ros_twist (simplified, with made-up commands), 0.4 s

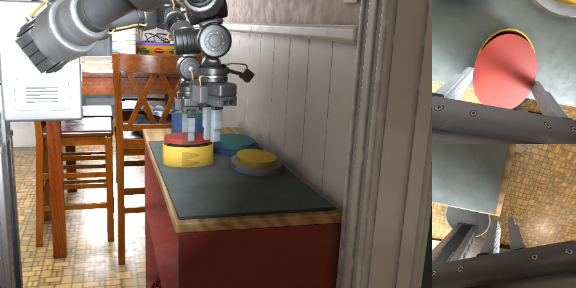R 410 -321 206, 0 0 -100, 40 -92 0, 15. L 455 155 106, 0 0 -100, -4 -100 0, 105. Base. Camera 134 -1386 451, 25 94 -23, 97 -25 2

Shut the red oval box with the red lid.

right_twist: {linear: {x: 0.000, y: 0.000, z: 0.000}, angular: {x: 0.00, y: 0.00, z: 0.00}}
right_gripper: {position: 0.015}
left_twist: {linear: {x: 0.000, y: 0.002, z: -0.004}, angular: {x: 0.00, y: 0.00, z: 0.00}}
left_gripper: {position: 0.094}
cmd_vel: {linear: {x: 0.000, y: 0.000}, angular: {z: 0.000}}
